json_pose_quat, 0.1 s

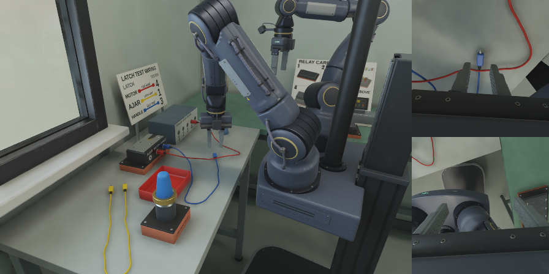R 240 -202 308, 0 0 -100, 0 -100 0, 110. L 367 68 59, 0 0 -100, -80 -60 0, 32. Base. Camera -75 840 499, 48 -77 -42, -85 -53 0
{"right": {"position": [0.240, -0.202, 0.308], "rotation": [0.000, 1.000, 0.000, -0.001], "gripper": 0.110}, "left": {"position": [0.367, 0.068, 0.059], "rotation": [0.001, 0.895, -0.446, 0.001], "gripper": 0.032}, "base": [0.000, 0.000, 0.000]}

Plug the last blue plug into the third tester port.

{"right": {"position": [0.240, -0.202, 0.307]}, "left": {"position": [0.367, 0.070, 0.031], "rotation": [0.001, 0.897, -0.442, 0.000]}}
